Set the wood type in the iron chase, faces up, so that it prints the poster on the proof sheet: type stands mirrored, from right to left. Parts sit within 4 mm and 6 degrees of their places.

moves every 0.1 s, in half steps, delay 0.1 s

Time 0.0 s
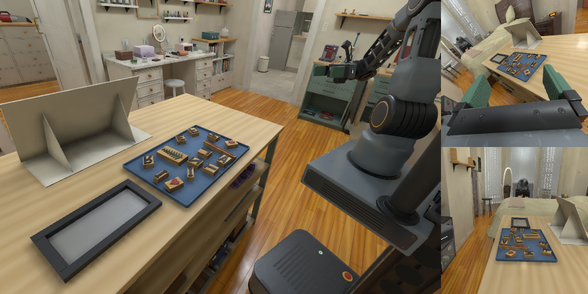C533 R606541467403507478480522596094e641479418

hold
B500500502
B500500506
B500500513
B500500520
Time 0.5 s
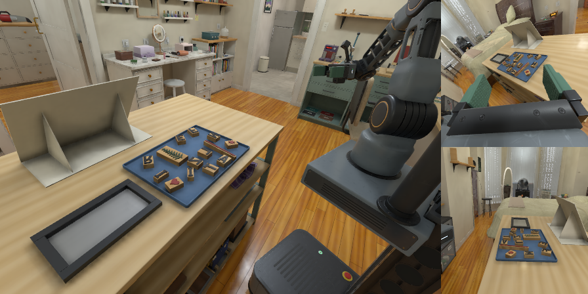C533 R604541466403507475477522595094e640479418

B500500527
B500500533
B500500538
R499500498 B500500544
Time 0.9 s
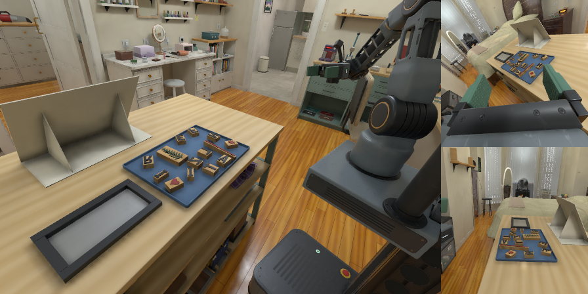C533 R596541462406507467469522593094e636479418

B500500549
B500500554
R498500501 B500500558
B500500564
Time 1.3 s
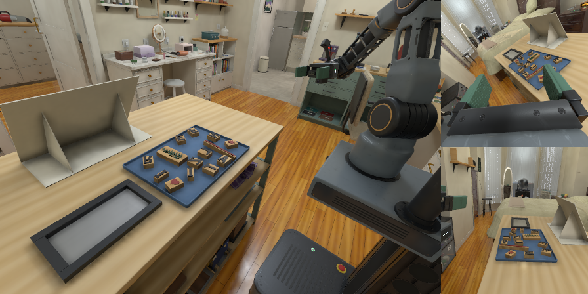C533 R580541452414507450453522585094e629479416

B500500567
B500500572
B500500575
B500500577
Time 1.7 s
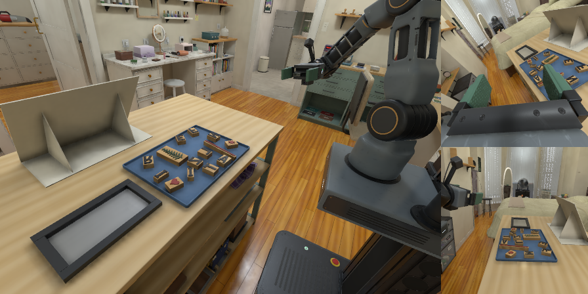C533 R565541436427507432435522573094e620479412

B500500580
B500500583
B500500584
B500500585
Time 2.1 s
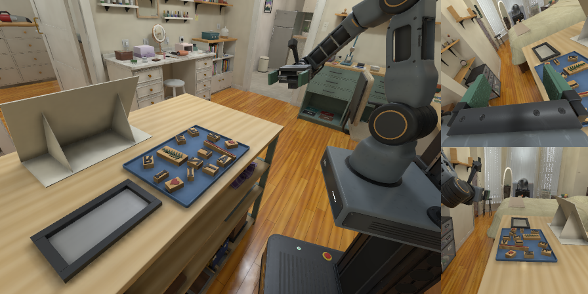C533 R554541417443507418421522557094e612479405

B500500584
B500500584
B500500585
B500500584
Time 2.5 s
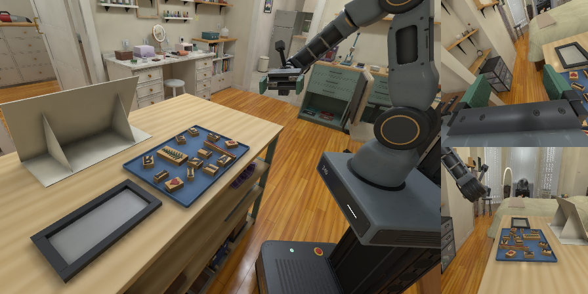C533 R545541390469507405408522532094e605479396

B500500582
B500500581
B500500578
B500500574
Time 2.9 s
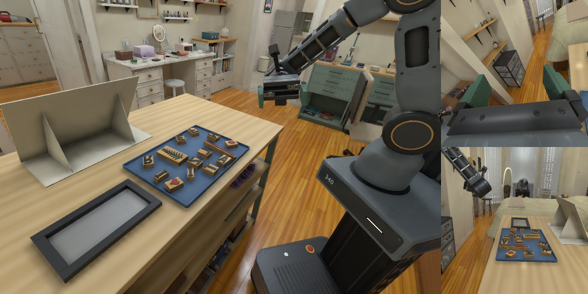C533 R544541369490507401403522512094e601479386

B500500570
B500500567
B500500563
B500500558
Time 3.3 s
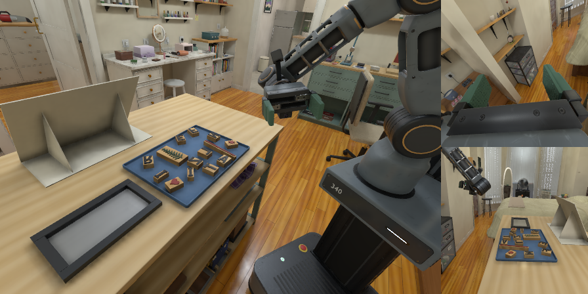C533 R547541349510507401403522492094e600479378

B500500554
B500500548
B500500543
B500500537
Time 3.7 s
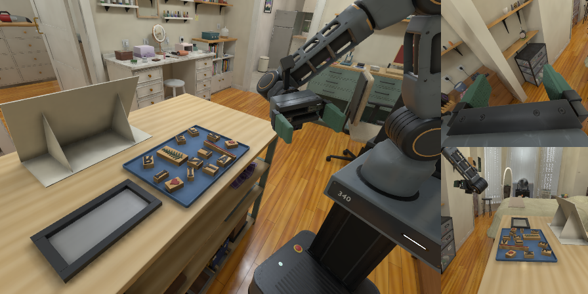C533 R553541333526507404405522476094e600479371

B500500531
B500500524
B500500518
R499500503 B500500512
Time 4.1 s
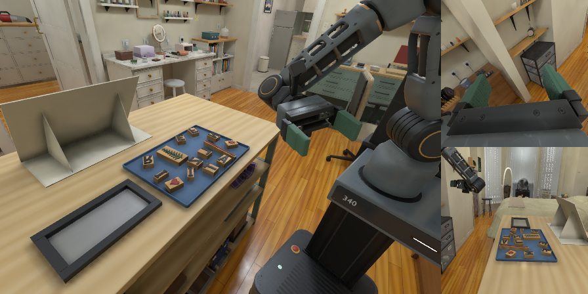C533 R556541328532507406407522470094e600479368

B500500506
B504500501
B515500500
B528500499
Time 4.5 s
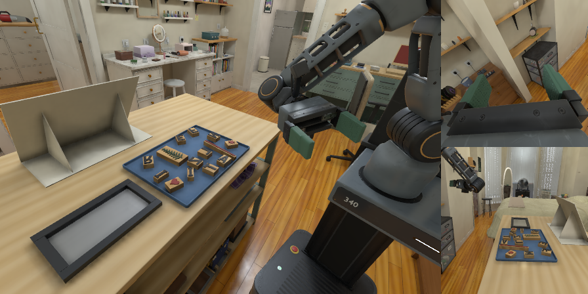C533 R555541326533507406407521469094e598479365

B540500499
B550500499
B557500500
B561500500
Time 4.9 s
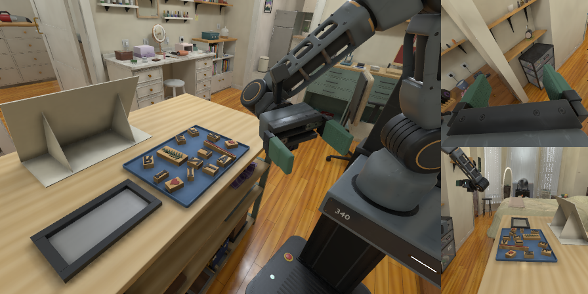C533 R540541311533507406407522469094e584479351

B562500499
B560500499
B555500500
B547500500
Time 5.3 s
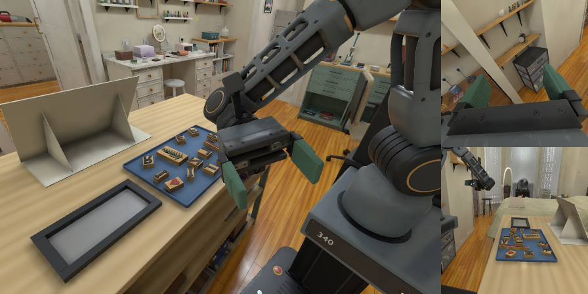C533 R519542291533507406408522469094e565479333

B536500500
B524500500
hold
B502500496
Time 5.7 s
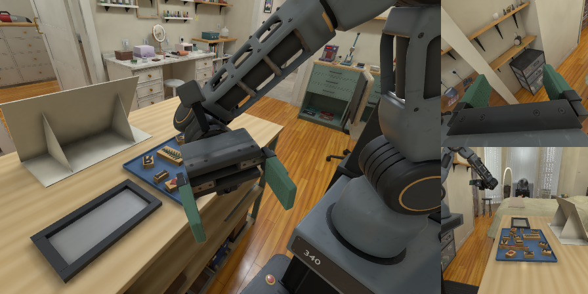C533 R513541285533507406408522469094e557479325

B501500490
B503500482
B505500474
B506500467
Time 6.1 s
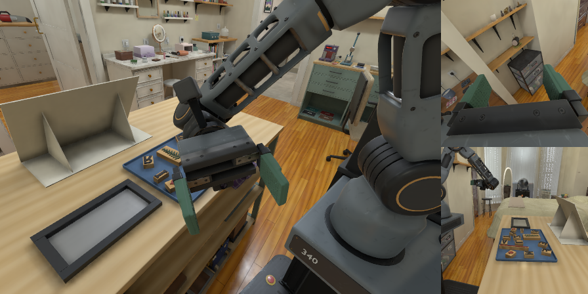C533 R510541288529507404406522473094e556479326

B507500460
R498500501 B508500453
B509499447
B510499442
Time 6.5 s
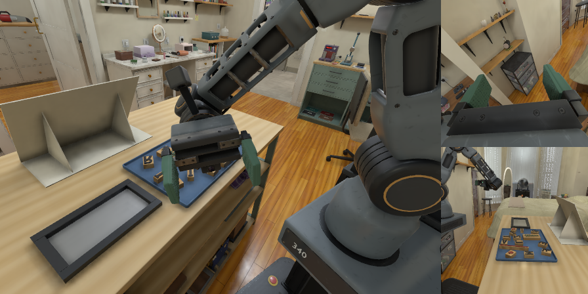C533 R502541299515507401403522487094e553479330

B511499438
B512499432
B513499427
R501500502 B514499424
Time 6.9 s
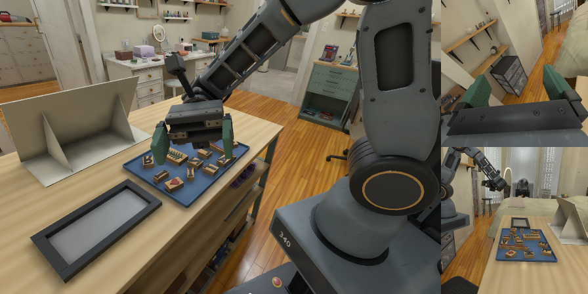C533 R493541317495507400403522507094e549479337

B514499423
B514499420
B515499418
B515499417
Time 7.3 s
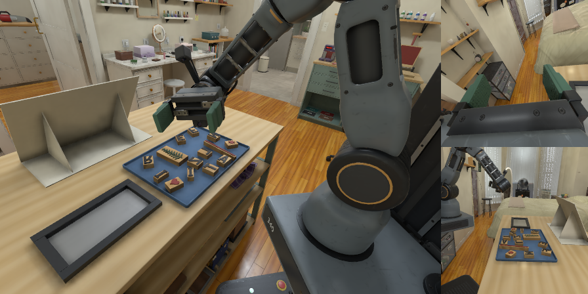C533 R487541342468507406408522533094e547479345

R498500501 B515499417
B515499416
B515499419
B514499421
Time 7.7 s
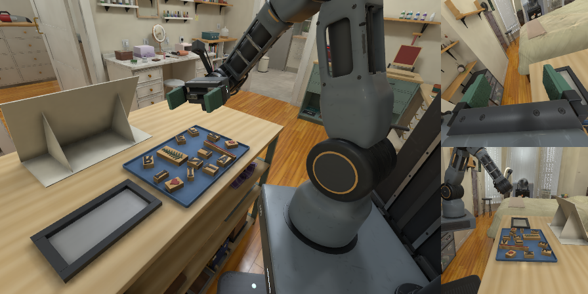C533 R488541366446507416419522554094e546479354

B514499423
B513499426
B512499432
B512499436
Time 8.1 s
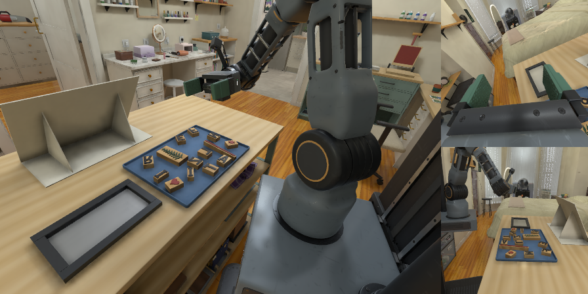C533 R493541384430507429431522569094e548479362

B511499441
R499500498 B510499446
B508499453
B507499459
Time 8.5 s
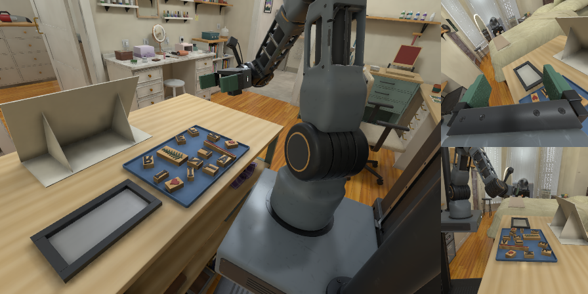C533 R499541398419507441444522580094e550479367

B506499466
B505499473
B504499481
R499500498 B502499488
